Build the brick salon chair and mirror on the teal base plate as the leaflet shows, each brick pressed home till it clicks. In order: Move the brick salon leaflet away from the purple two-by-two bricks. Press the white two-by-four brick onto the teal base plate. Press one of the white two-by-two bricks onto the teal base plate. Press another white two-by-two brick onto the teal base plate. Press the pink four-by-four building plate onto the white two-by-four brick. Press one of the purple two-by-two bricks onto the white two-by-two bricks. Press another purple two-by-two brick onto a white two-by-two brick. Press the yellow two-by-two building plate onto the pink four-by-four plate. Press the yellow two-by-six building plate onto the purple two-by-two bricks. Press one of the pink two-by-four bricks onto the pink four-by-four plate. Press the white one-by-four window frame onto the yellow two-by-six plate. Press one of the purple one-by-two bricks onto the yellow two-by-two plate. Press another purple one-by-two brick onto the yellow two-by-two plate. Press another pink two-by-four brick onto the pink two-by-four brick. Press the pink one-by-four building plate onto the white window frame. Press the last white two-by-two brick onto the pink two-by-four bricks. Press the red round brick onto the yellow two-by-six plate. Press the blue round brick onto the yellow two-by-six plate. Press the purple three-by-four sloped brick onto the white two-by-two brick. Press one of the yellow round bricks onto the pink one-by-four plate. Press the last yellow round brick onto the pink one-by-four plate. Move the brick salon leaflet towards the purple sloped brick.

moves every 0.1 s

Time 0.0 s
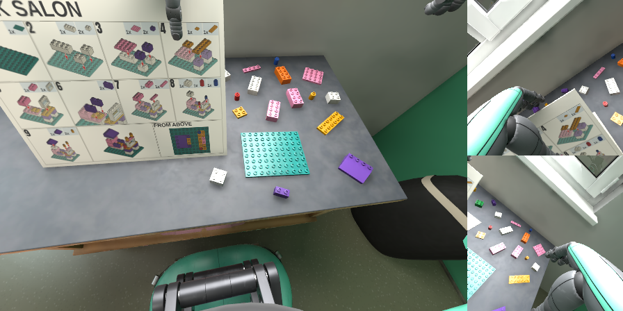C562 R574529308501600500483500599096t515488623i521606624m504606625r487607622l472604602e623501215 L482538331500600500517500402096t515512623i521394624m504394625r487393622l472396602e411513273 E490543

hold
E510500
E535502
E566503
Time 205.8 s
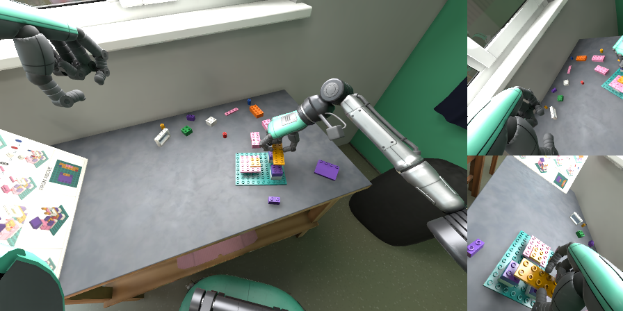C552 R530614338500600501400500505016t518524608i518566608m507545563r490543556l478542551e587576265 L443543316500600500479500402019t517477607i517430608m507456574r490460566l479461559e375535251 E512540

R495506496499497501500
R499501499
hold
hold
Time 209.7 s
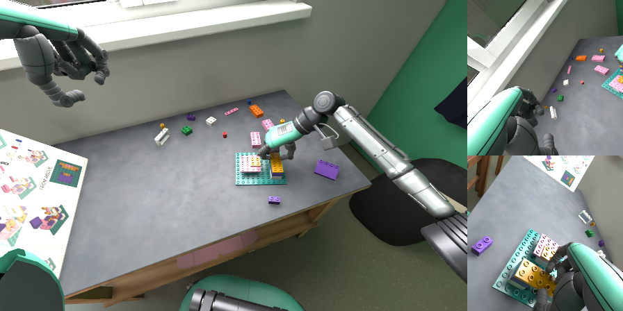C552 R529620336502600498400502504017t516524607i517566608m507545563r490543556l478542551e586578264 L443542316500600500479500402019t517477607i517430608m507456574r490460566l479461559e374535251 E512540

R500501500t500505498i501494498
Rt500499500i500500499
Rt500498500i500501500
Rt500497500i500502500
R500501500t500496500i500503500
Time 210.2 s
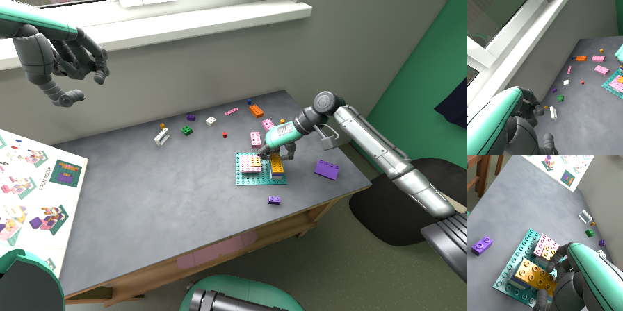C552 R529621336502600498400502504019t516522607i517567608m507545563r490543556l478542551e586578264 L443542316500600500479500402019t517477607i517430608m507456574r490460566l479461559e374535251 E512540

Rt499494500i499508500m500499502r500499502l500499501
Rt499496500i499508500m500499505r500497503l500500503
Rt500498500m500498507r500498506l501499503
Rm500499507r500499504l501497504
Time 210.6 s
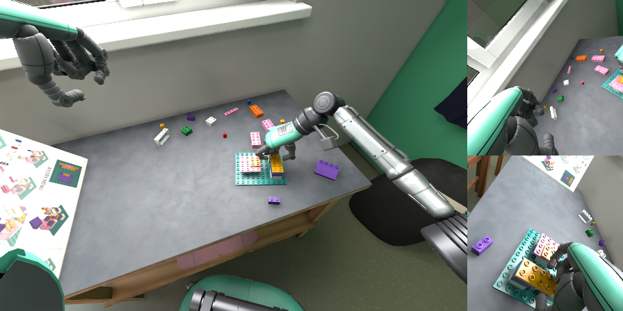C552 R529621336502600498400502504027t515517607i516575608m507544566r490541558l478541553e586578264 L443542316500600500479500402019t517477607i517430608m507456574r490460566l479461559e374535251 E512540

Rm500500506r500500503l501498505
R500498500r500500502l500500503e504497500
R500497500m500500502r500500502l500501503
Rr500500502
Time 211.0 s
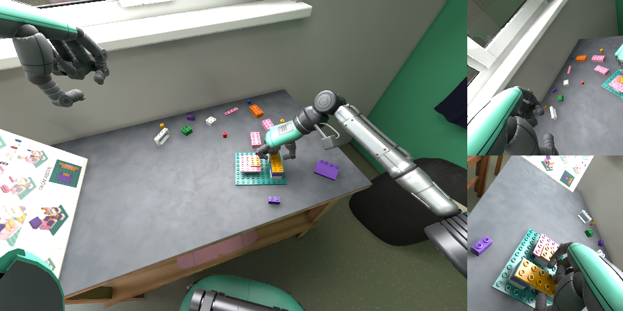C552 R529620336502600498400502504028t516517607i516576608m507543573r490540563l478539558e587577264 L443542315500600500479500402019t517477607i517430608m507456574r490460566l479461559e374535251 E512540

Rm500500501r500500502
Rr500500502
Rr500500502
hold
Lt500502504i499496505
Lt500511513i497486514
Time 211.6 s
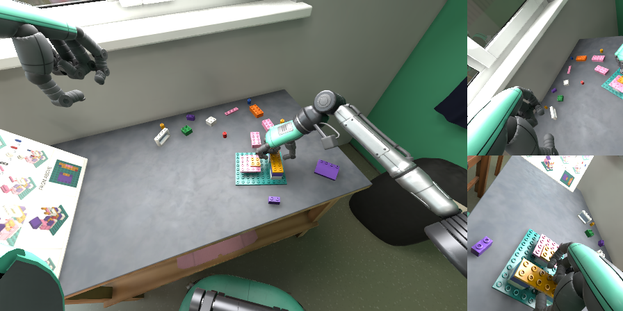C552 R529620336502600498400502504028t516517607i516576608m507543574r490540566l478540559e587577264 L443542315500600500479500402022t517478609i516427612m507456574r490460566l479461559e374535251 E512540

Lt500524517i498473516
Lt499530512i499471509
Lt500523504i501482501
Lt498511499i501493499
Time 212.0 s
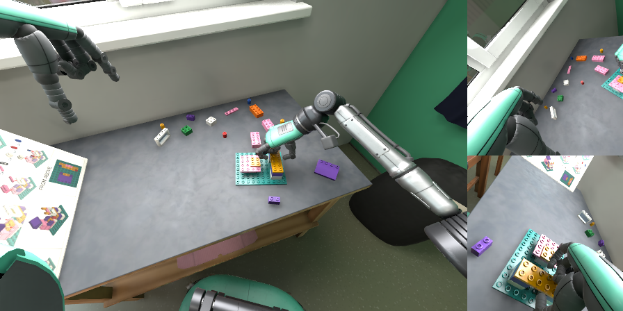C552 R529620336502600498400502504028t516517607i516576608m507543574r490540566l478540559e587577264 L443542315500600500479500402069t517510624i515395624m507456574r490460566l479461559e374535251 E512540

Lt498505499
hold
R501498499 L502501501t499494501i500502501
R503488497500502500500 L510507506500499500500t500487501i500507501
R506477494500505501500 L519514513500498500500t500490501i500511501
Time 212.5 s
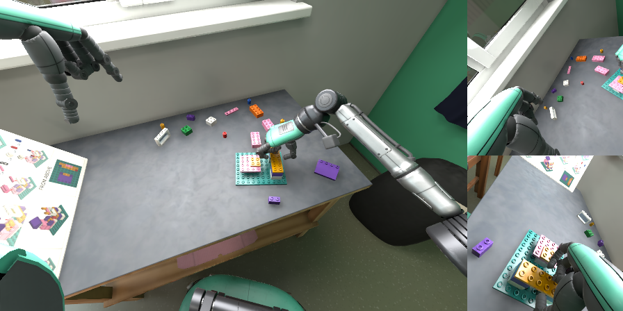C552 R530618335502600498400502506028t516517607i516576608m507543574r490540566l478540559e588577264 L444544317500600500480500402065t515507624i515398625m507456574r490460566l479461559e375534252 E512540

R514470489500511501500 L530522521500497500500t500497501i499507501
R520467484500517500500 L538527526500497500500t500502499i500505500
R524467481500520500500 L543530528501496500500t500501498i500503500e519480541
R526468479500521500500 L545532528501496500500t500498499e525479545
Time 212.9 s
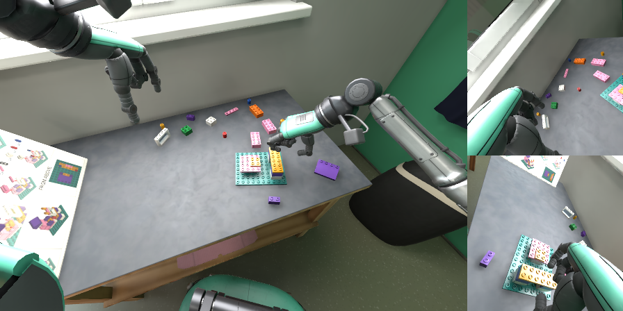C552 R537604329501600498404501528028t516517607i516576608m507543574r490540566l478540559e599576255 L460555327500600499485499401056t515503625i515407625m507456574r490460566l479461559e380527267 E512540

R526469478500522500500 L545532529501496500500t500496500e529483546
R526469478500522500500 L544532530501496500500t500496501i500504501m500500499e535488546
R526469478500521500500 L544532530501496500500t500498500i499500500m499500500e539491544
R526469478499521501500 L545532530501496499500i500499500e544495541
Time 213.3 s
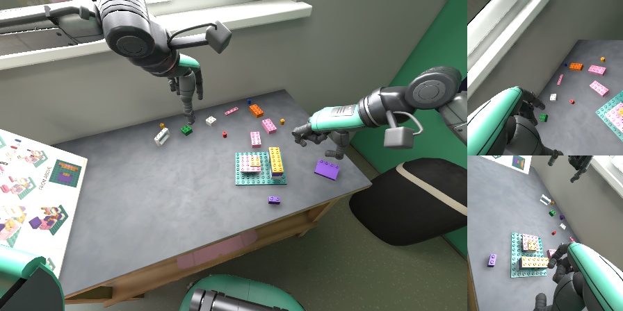C552 R549591319500600500418501557028t516517607i516576608m507543574r490540566l478540559e612571242 L479569340499600499491499400050t515498625i515410626m506456574r490460566l479461559e395520287 E512540

R526469477499522501500 L545532530501496499500
R526470477499522500500 L544532530501496500500
R526469478500521500500 L544532530501496500500m501500500
R526469478500521500500 L544533529501496499500
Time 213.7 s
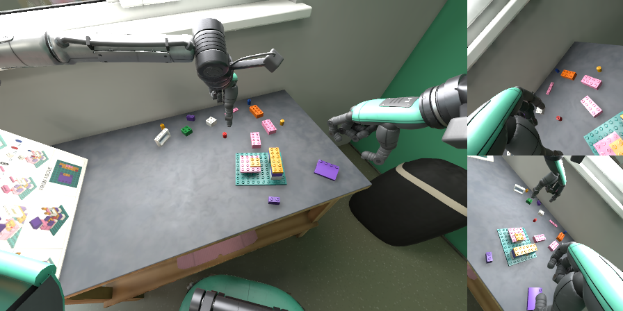C552 R559579311499600499438500578028t516517607i516576608m507543574r490540566l478540559e621562229 L496581352499600499496499400052t515499624i515408626m506456574r490460566l479461559e416523302 E512540

R526469478499522500500 L542536527501496499500e550515520
R526469478499522500500 L537540525501496499500e548517515
R524471479500520500500 L527543519e539521510
R523473481500518500500e507449461 L518544513502498500500
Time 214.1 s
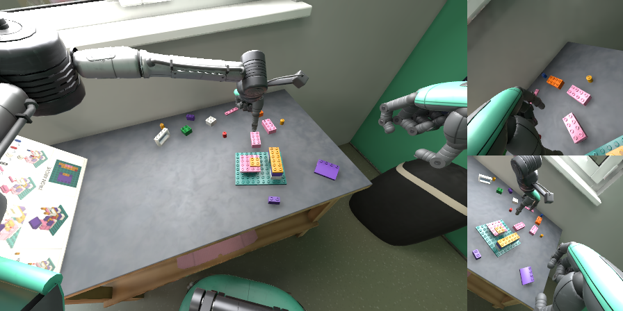C552 R571564300499600500470499595028t516517607i516576608m507543574r490540566l478540559e627547214 L514600363500600499501499400052t515499624i515408626m507456574r490460566l479461559e436530309 E512540

R517478484499515499500e503440462 L509536507
R512483488499511499500e497448469 L503523503501499499500
R511486491500509500500e493463476 L500514501
R511487491500509501500e493476478 L499513500
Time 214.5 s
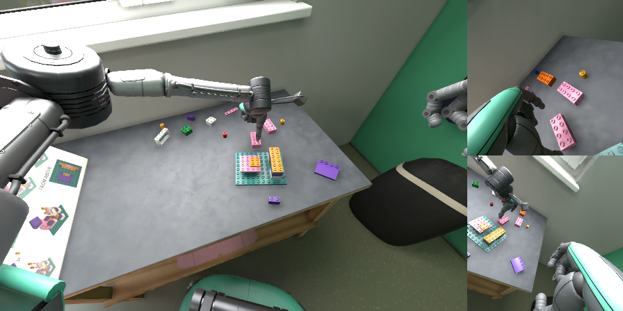C552 R578556295500600500488500599028t516517607i516576608m507543574r490540566l478540559e626525201 L516612365500600500503500400052t515499624i515408626m507456574r490460566l479461559e442536309 E512540

R511488491500509500500 L501511500
R514485488500511500500 L500510500
R519477484500515500500
R520474482500516500500
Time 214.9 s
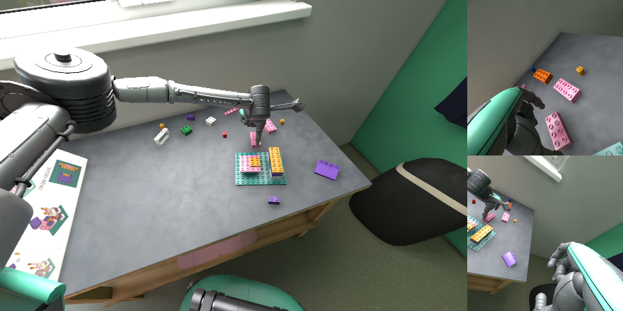C552 R583550291500600500503500600028t516517607i516576608m507543574r490540566l478540559e621516190 L516616365500600500503500400052t515499624i515408626m507456574r490460566l479461559e442538309 E512540

R518478484500514500500
R512486489499509500500
R505494496
hold
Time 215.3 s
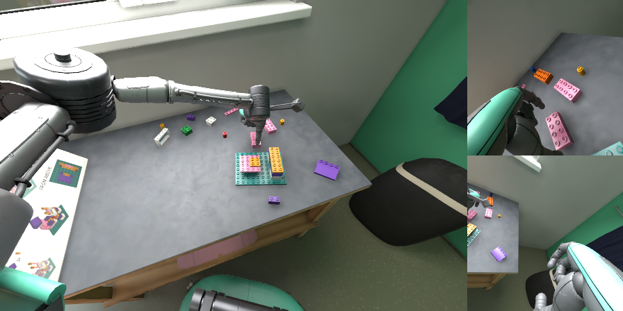C552 R589542285500600500521500598028t516517607i516576608m507543574r490540566l478540559e618512184 L516616365500600500503500400052t515499624i515408626m507456574r490460566l479461559e442538310 E512540

R500500500500500499500
hold
hold
hold
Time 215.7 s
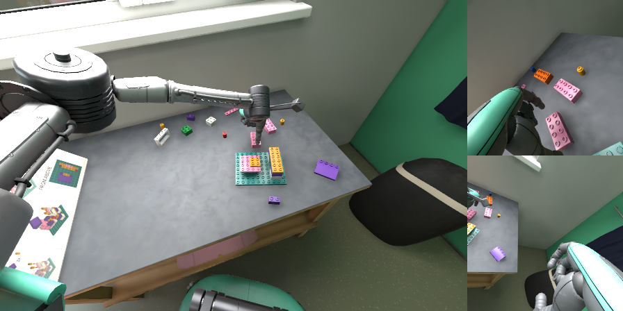C552 R589542285501600500521500598028t516517607i516576608m507543574r490540566l478540559e618512184 L516616365500600500503500400052t515499624i515408626m507456574r490460566l479461559e442538310 E512540

L500510501
L499519502500499500500
L499522501
L499518500
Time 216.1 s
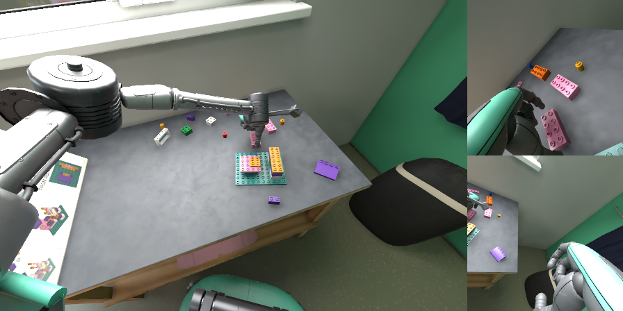C552 R589542285501600500521500598028t516517607i516576608m507543574r490540566l478540559e618512184 L516622366500600500504500400052t515499624i515408626m507456574r490460566l479461559e444542309 E512540

L500511499
hold
hold
Lt500497500i500502500
Lt500491500i500508500
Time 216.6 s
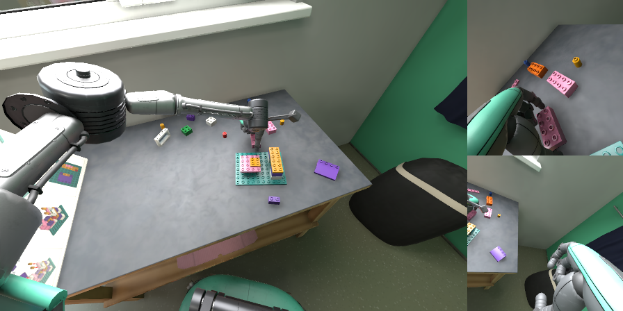C552 R589542285501600500521500598028t516517607i516576608m507543574r490540566l478540559e618512184 L516625366500600500504500400051t515498624i515408626m507456574r490460566l479461559e444544309 E512540

Lt500487500i500511500
Lt500494500i500506500
Lt500494500i500505500m500500499r500500499
Lt501486499i501514499m500500497r500500497l500500498
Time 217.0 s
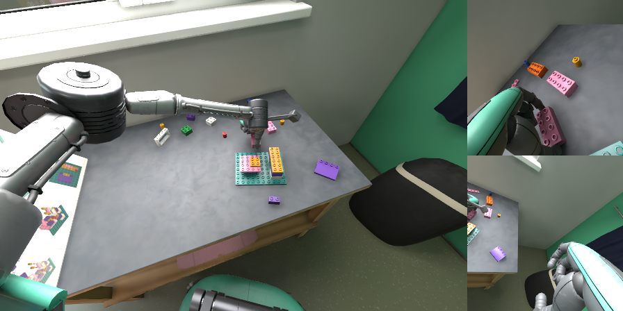C552 R589542285501600500521500598028t516517607i516576608m507543574r490540566l478540559e618512184 L516625366500600500504500400040t515490624i515415626m507456574r490460566l479461559e444544309 E512540

Lt501477497i502523497
Lm500500497r500500497l501500497
Lt501475496i502524496m500500497r500500497
Li502524497m500500497l501499497
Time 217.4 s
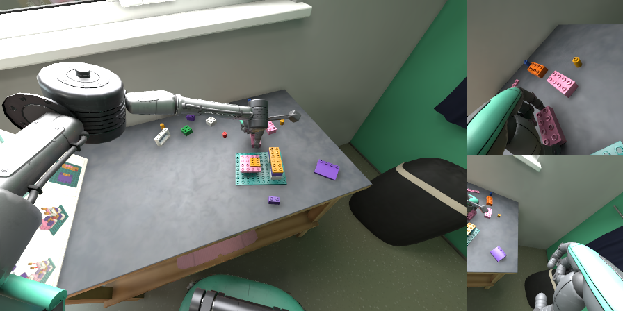C552 R589542285501600500521500598028t516517607i516576608m507543574r490540566l478540559e618512184 L516625366500600500504500400038t515489624i515416625m507456570r490460562l479461556e444544309 E512540

Lm500500497r500500497
Lm500500497l500500498
Lt502476496m500500497r500500497l500500498
L499498500
